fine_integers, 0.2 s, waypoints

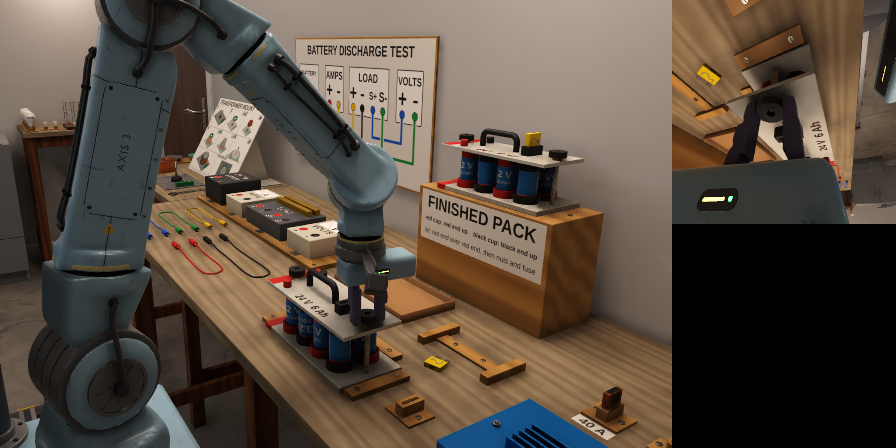R 402 -34 104, 0 0 -100, -99 17 0, 26. Camera -21 -648 467, 51 81 -29, 85 -53 0
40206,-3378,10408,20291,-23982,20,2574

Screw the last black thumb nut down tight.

40401,-2855,10408,14617,-27803,19,1997
